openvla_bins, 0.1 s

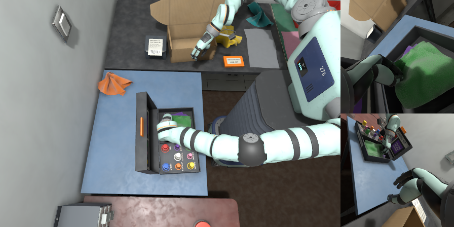R 139 -274 885, -9 43 90, -81 49 -32, 28, tips 13 19 105, 18 60 105, 3 59 105. L -8 58 883, -1 45 89, 11 89 -45, 0, tips 13 -37 102, 18 -45 104, 4 -45 104. Base. Camera 870, 2 -39 -92

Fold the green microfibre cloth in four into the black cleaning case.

128 128 128 128 128 128 88 128 128 128 128 128 128 128 128 128 128 129 129 128 128 128 0 128 129 128 127 127 128 128 128 128 128 128 128
